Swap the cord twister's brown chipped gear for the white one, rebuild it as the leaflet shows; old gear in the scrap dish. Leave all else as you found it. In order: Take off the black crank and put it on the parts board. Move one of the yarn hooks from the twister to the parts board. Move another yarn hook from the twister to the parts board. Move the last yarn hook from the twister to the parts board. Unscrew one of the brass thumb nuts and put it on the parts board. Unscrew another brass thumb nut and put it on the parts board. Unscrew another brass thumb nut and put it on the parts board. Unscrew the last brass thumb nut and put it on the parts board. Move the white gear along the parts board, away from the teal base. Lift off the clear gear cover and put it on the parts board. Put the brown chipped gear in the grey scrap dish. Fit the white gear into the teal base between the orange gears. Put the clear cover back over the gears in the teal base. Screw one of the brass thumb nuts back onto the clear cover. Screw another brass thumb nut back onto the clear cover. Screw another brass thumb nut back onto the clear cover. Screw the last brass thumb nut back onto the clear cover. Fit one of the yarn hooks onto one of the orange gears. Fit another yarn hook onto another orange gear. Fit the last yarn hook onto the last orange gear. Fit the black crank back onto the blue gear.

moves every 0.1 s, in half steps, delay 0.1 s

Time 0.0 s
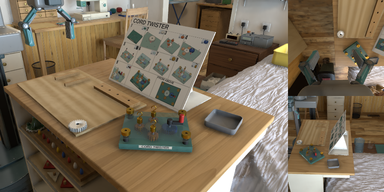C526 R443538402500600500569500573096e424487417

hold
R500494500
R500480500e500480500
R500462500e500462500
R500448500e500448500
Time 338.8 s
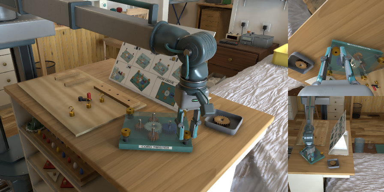C526 R531592384500600500401500486024e512533400

R500500500500634500500
R500500500498634501500
R500500500498634501500
R500500500500634500500
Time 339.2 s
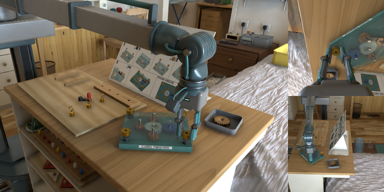C526 R531592384500600500423500564024e512533400

R500500500500634500500
R500500500500634500500
R500500500500634500500
R500500500500634500500
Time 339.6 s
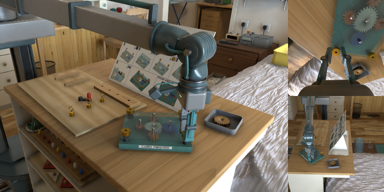C526 R531592384500600500494500600024e512533400

R500500500500634500500
R500500500500634500500
R500500500500634500500
R500500500501634502500
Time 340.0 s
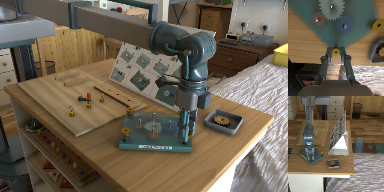C526 R531592384500600500569500572024e512533400

R500500500501634502500
R500500500501634502500
R500500500498634501500
R500500500498634501500
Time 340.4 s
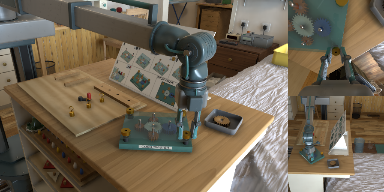C526 R531592384500600501600500498024e512533400

R500500500501630502500
R500500500501618502500
R500500500500602500500
R500500500500580500500
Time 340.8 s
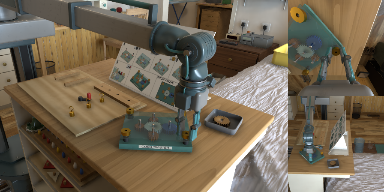C526 R531592384500600500570500429024e512534400

R500500500500560500500
R500500500500542500500
R500500500501528502500
hold
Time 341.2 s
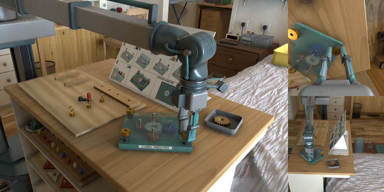C526 R531592384500600500541500409024e511534400

hold
hold
R500500500500502500500
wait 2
R500500500500502500513
hold
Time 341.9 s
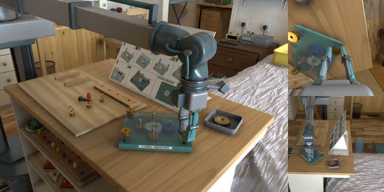C526 R531592384500600500538500407024e512534400

hold
hold
hold
hold
R494476502
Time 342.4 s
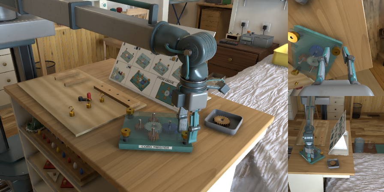C526 R531592384500600500537500407038e512534400

R486454507500502500500
R454450520500506500500
R421466534500510500500
R395486546500512500500
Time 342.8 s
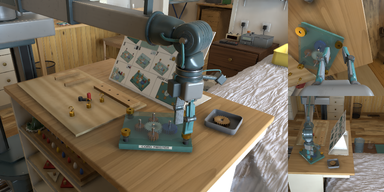C526 R526586386500600500535500406038e509528401

R386496549500514500500
R384502550500514500500
R386504549500514500500
R386506551500516500500
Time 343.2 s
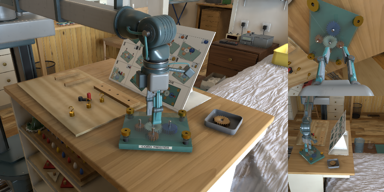C526 R506585395500600500527500404038e490527410

R385506551500516500497
R384506550500516500500
R384506550500516500500
R385506551500516500500
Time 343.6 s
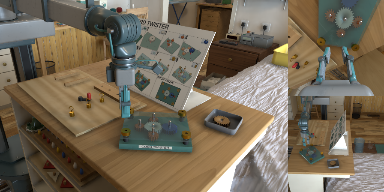C526 R486586404501600500517499402035e469527420

R385506551500516500500
R384504550501516502500
R386504549501516502500
R386504549501518502500
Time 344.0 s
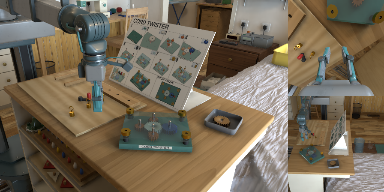C526 R465587413500600500507500400035e449528430

R390506548500518500500
R407504542500516500500
R428504532500512500500
R458502519
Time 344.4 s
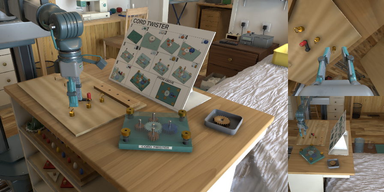C526 R446588421501600499497499400035e431528439

hold
hold
hold
R499516498501500502500
R499534498
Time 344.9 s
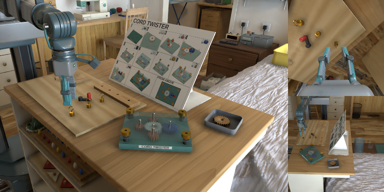C526 R443588423500600499495500400035e426529441

R500550500
R500554500
R500548500
R500536500
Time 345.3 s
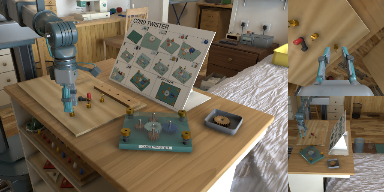C526 R443595423500600500495500400035e426535441

R500522500
hold
R500504500
hold
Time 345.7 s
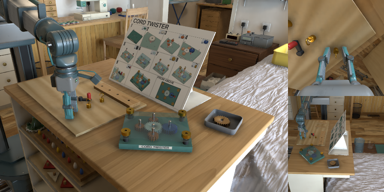C526 R443600423500600500495500400035e426539441

R500500500502500499465
hold
hold
hold
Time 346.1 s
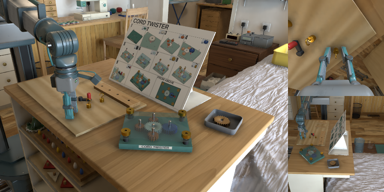C526 R443600423500600500495500400026e426539441

hold
hold
hold
hold
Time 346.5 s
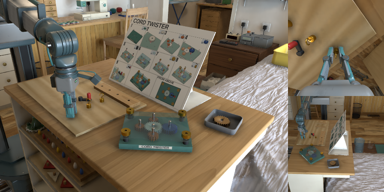C526 R443600423500600501495501400015e426539440

hold
hold
R500474500
R504446499
R522420496
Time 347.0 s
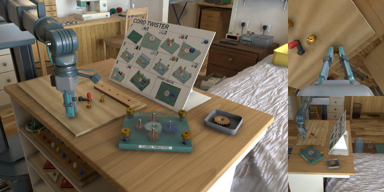C526 R443598423500600501495501400015e426538440

R546416492498498501500
R579436485
R605460480500498500500
R621480476
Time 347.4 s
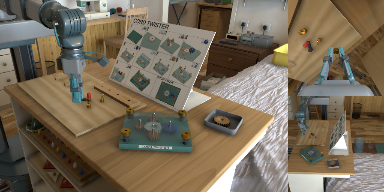C526 R452585421500600500496500400015e432527439

R625486477
R625488477
R625486477
R625486475
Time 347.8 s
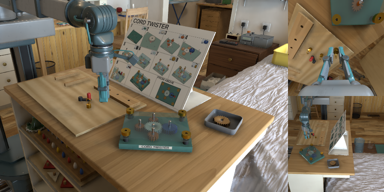C526 R474582417500600500496500400015e453524434

R625486475
R625488475
R622488478500502500500
R601490481
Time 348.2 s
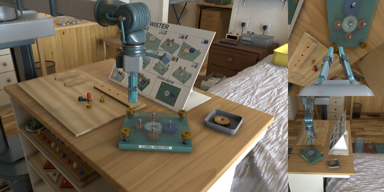C526 R494580413500600500496500400015e475522428

R578492487
R545496490
R520498495
hold
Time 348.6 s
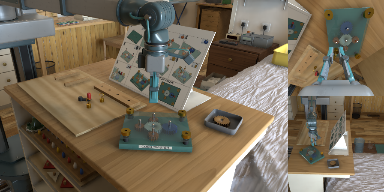C526 R510578410499600500495500400015e489521425

hold
R500522500
R500544500
R500558500
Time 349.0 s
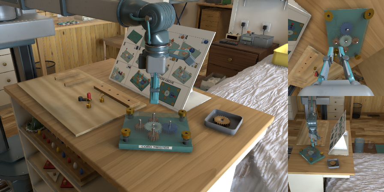C526 R510580410500600500495500400015e490521425

R500556500
R500546500
R500540500
R500534500
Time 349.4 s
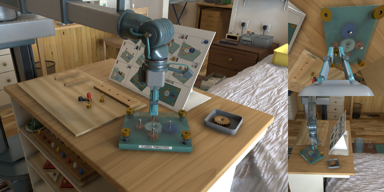C526 R510590410500600500495500400015e490530425

R500530500
R500528500
R500526500
R500518500
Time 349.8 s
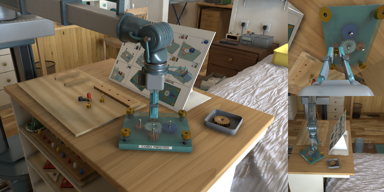C526 R510592410500600500495500400015e490533425

R500506500
R500498500
R500490500
hold
